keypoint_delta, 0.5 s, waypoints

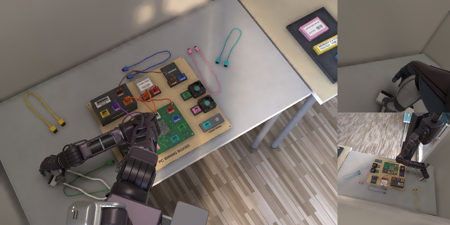R -387 1519 394, -12 94 -32, -93 0 37, 24, tips 13 14 104, 13 64 105, 6 37 63, -8 34 55, -18 33 50. Base. Camera 1583, 3 92 40, 100 -3 0

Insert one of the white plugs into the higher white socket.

R499550498503501498495500501t500500500m500500500r500500501l501500500 B500500500
